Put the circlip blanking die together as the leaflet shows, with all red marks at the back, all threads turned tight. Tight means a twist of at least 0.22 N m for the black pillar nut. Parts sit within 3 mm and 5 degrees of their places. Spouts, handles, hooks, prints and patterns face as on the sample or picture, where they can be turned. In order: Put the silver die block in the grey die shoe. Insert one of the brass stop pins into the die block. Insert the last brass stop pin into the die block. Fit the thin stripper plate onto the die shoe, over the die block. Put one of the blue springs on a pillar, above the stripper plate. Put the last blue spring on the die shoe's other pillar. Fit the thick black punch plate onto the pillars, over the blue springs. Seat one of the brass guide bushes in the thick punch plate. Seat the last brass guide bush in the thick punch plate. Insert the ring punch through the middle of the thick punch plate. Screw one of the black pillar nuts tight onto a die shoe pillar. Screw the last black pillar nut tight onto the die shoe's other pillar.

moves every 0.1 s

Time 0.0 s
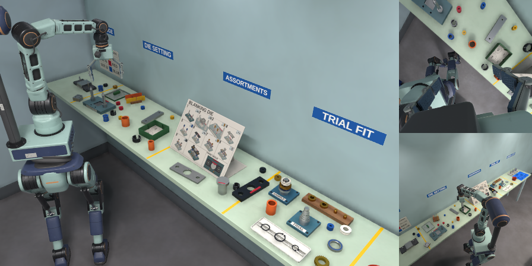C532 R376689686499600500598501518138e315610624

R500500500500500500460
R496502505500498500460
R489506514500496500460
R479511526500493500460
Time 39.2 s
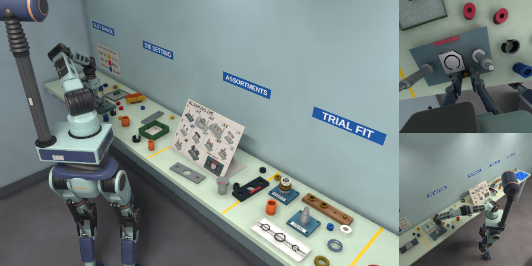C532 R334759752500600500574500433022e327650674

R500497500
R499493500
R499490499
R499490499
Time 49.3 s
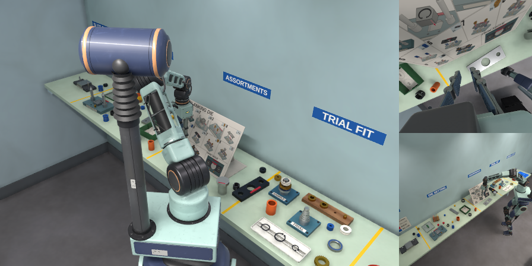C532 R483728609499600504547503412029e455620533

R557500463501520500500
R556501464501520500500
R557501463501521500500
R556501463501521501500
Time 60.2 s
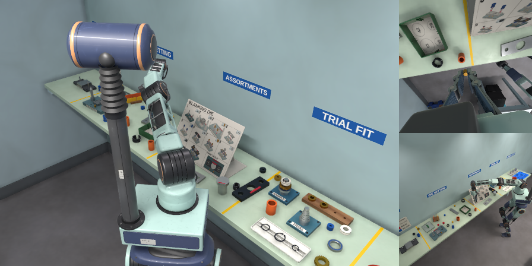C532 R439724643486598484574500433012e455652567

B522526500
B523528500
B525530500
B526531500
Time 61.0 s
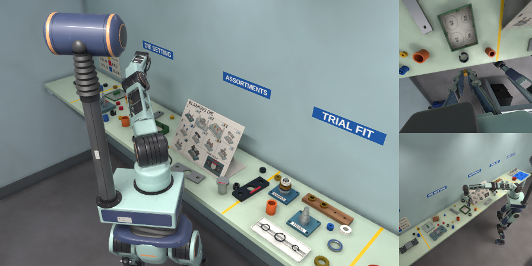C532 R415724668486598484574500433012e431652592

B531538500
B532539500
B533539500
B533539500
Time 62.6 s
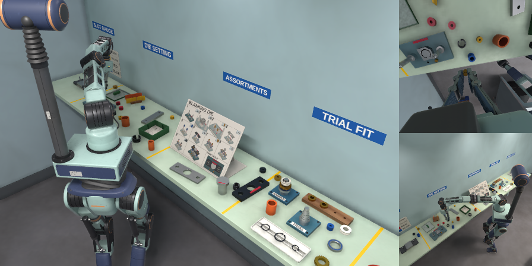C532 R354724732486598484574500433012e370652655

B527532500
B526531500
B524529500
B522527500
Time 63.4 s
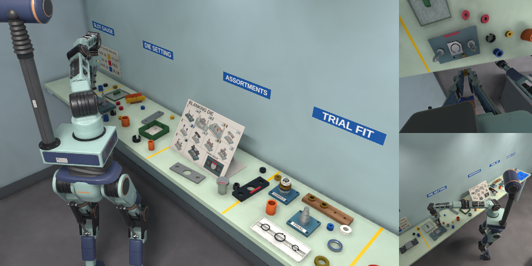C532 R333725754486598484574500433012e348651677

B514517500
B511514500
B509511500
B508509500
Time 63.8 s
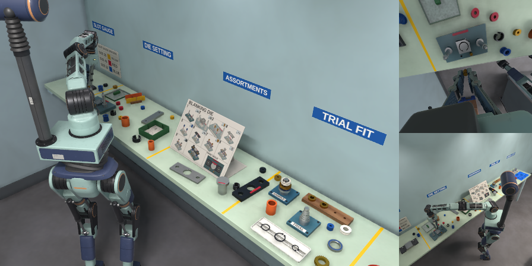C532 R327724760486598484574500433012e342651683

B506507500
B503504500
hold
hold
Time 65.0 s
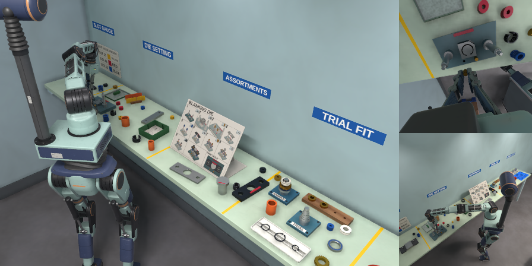C532 R326740761486598484574500433012e339658686

R500532500
R500522500
R500510500
R500504500
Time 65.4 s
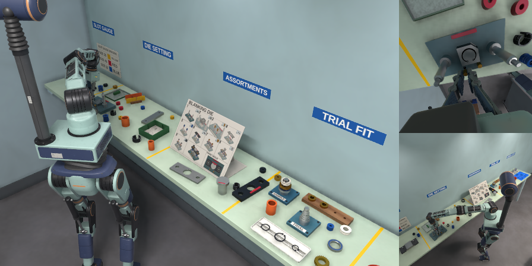C532 R325753761486598484574500432012e339663687

hold
R500500500
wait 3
R499505500
R498510500
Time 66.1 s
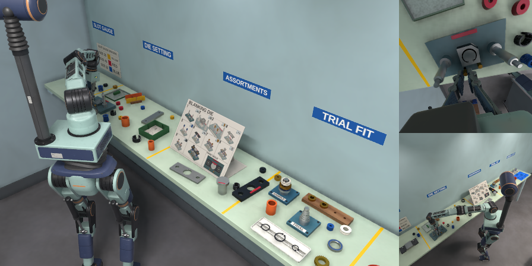C532 R325754761486598484574500432012e339664687

R499512500
R500510500
R500510500
R499511500
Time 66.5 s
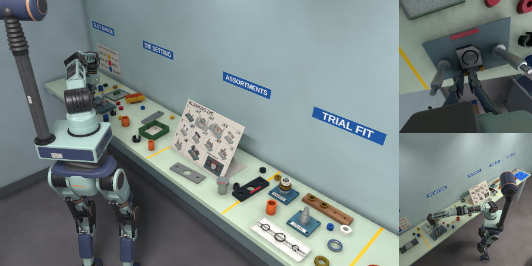C532 R325758761486598484574500433012e339666687

R499510500
R499508500
R499506500
R499504500
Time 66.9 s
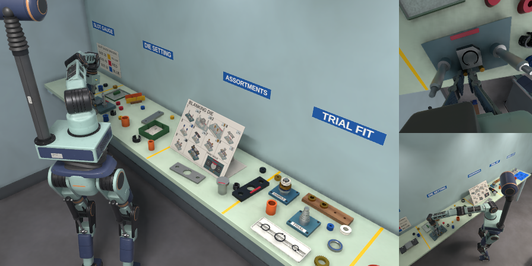C532 R325758761486598484574500433012e339667688

R499503500
hold
hold
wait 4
R499502500500500500526
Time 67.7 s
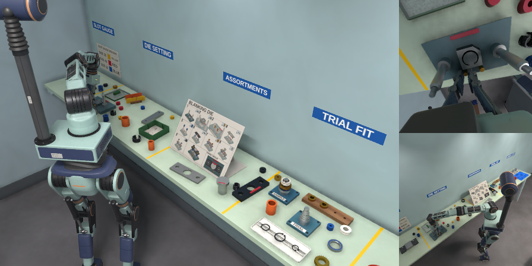C532 R325758761486598484574499433012e339666687

hold
hold
hold
hold
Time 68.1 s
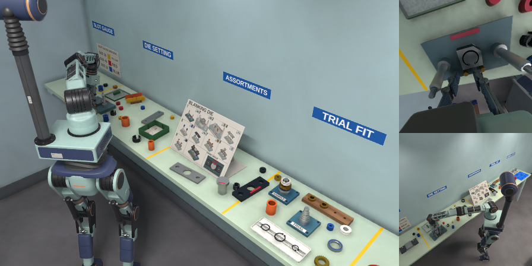C532 R325759761486598484574499433038e339667687

hold
R500495500
R500487500
R500473500
R501460500
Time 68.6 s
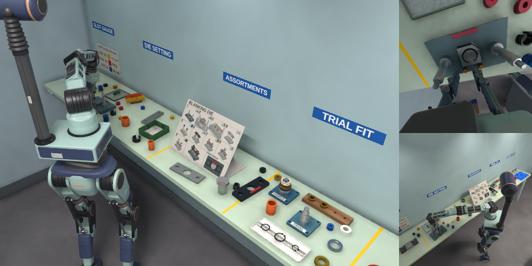C532 R325753761486598484574500432038e339662687

R502451498500499500500e496474494
R504448495500498500500
R511459487501496500500
R524479476501493500500
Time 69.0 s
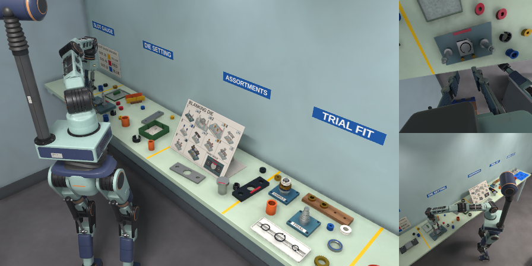C532 R326734759486598485575501434038e337648682

R531495466501491500500
R537500459502489500500
R542500455503488500500
R544500453502487500500
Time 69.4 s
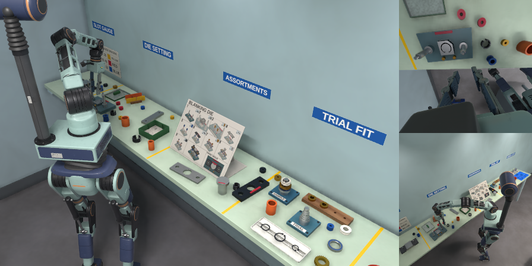C532 R341731744487598486584503445038e336627672

R544500453502487500500
R545500452502487500500e513469477
R545500452502487500500e514473479
R545501453502487499500
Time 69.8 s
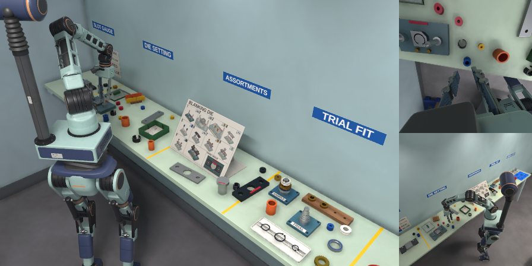C532 R362731720488599489593507465038e342613661

R546500453502487499500
R546500453501487499500
R546500453501487500500
R546500453502487500500
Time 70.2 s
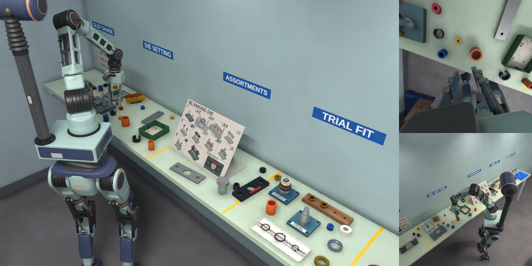C532 R381731700491599490598508484038e352603652

R546500452502487499500
R545500453501487499500
R544500454501487499500e521490484
R546500453502487499500e521491484
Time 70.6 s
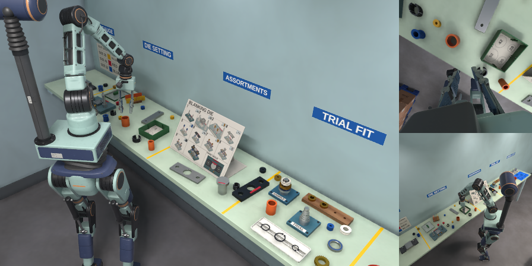C532 R398731681492599492600508501038e363596644

R546500452502487499500
R545500452501487499500
R545500453501488499500
R545500453501487499500
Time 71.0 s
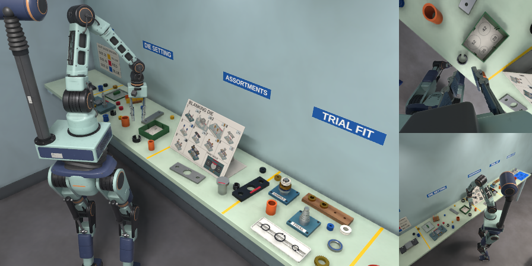C532 R419731658494600494597507522038e374593637

R546500453501487499500
R545500453501487499500
R545500453501487498500
R546500452501487498500
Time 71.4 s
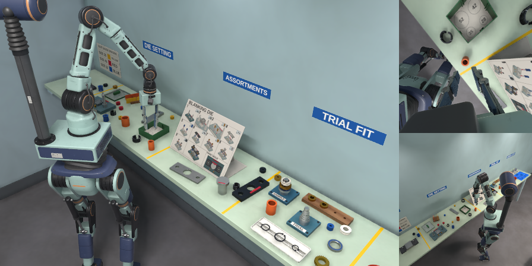C532 R438731637495600496591506541038e386593632

R546500452501487499500
R546500452501487499500e531509493
R546500452501487498500e532510491
R544500452501487498500e533511487
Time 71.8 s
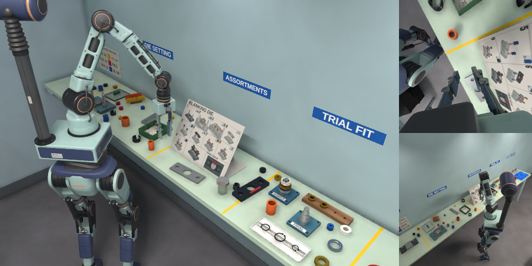C532 R457731617497600498581504558038e400597628

R545501452501487498500e535512484
R544504453501487498500e536515482
R543509454501487498500e537517475
R534527463501490498500e538520467
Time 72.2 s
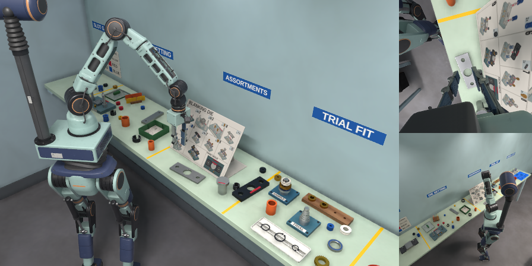C532 R476733596499600500569501573038e416604619

R523545475500493498500e537523462
R512552488e532524466
R504550497e526523472
R500538502e518517481
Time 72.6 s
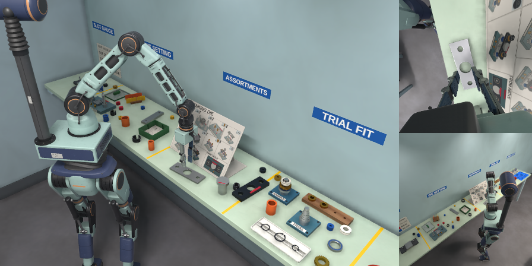C532 R483753589499600499564501577038e431614605

R500526502e512513486
R500512501501500499500e505506493
Re501502497
hold
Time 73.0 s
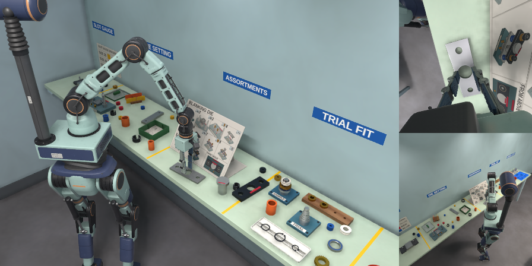C532 R482760589500600500564500577038e434618601

hold
R500500501500500500539
hold
R500500500
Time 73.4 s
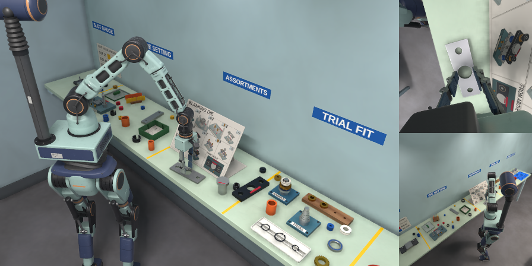C532 R482760589500600500564500577049e434618601

hold
hold
hold
hold
hold
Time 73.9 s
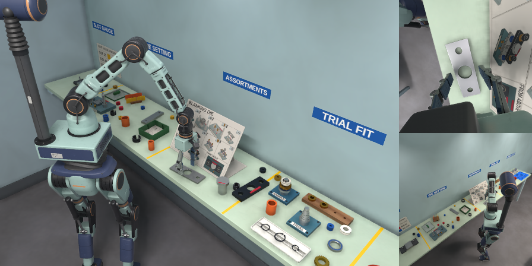C532 R482760589500600500564500577077e434618601

R499505499
R499509498e504505494
R499510498e505505492
R500508499e504504493
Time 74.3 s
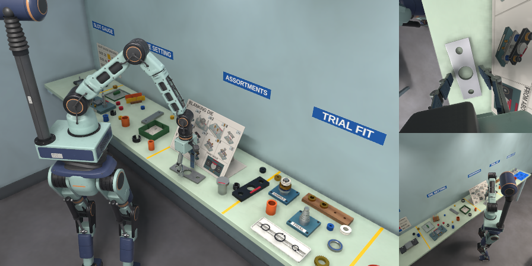C532 R482762589500600500564500577077e435619599

R500505500e502503497
Re501502499
hold
hold
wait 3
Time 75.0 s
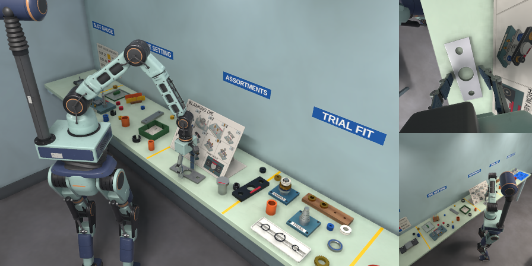C532 R482764589500600500564500577077e436620598

R500500500500500500460
R500500500500500500460
R500500500500500500460
R500500500500500500460
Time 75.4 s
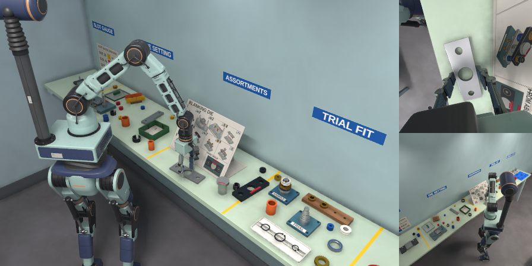C532 R482764589500600500564500577061e436620598

R500500500500500500490
R500500500500500500490
R500495500500500500490
R500485500
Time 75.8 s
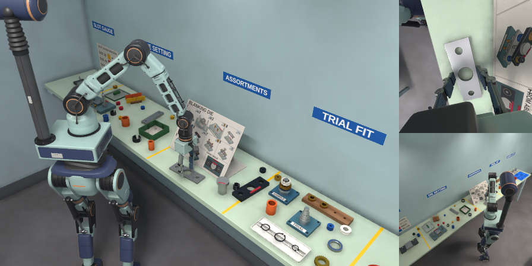C532 R482763589500600500564500577061e436620598

R500469500
R500454499
R499441501499500500500
R496435505
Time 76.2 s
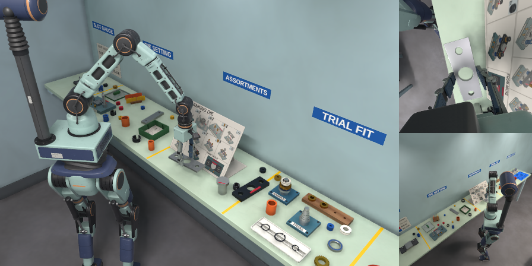C532 R482743589500600500564500577061e426610599

R486442517
R472459531
R463476543
R460489549
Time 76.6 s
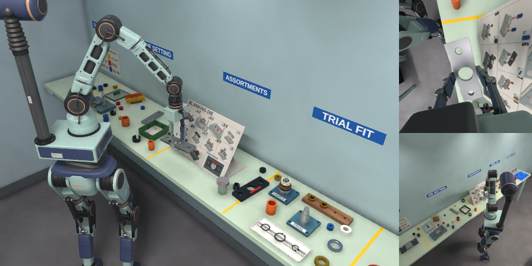C532 R470729603501600500564500577061e409597605

R458496551
R457499551501501501500
R457498550
R457498550
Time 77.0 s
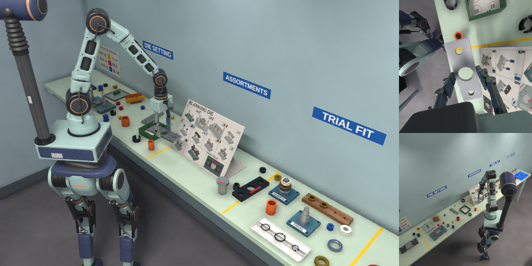C532 R451729625500600500565500576061e397592611

R458497550
R458498551
R457498550
R457498550
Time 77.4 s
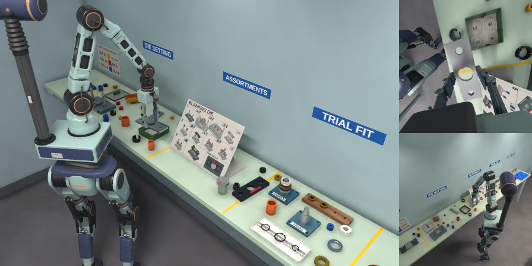C532 R433729647500600500565500576061e388590616

R458497550
R458497551500501500500
R457498551
R456498551501500501500
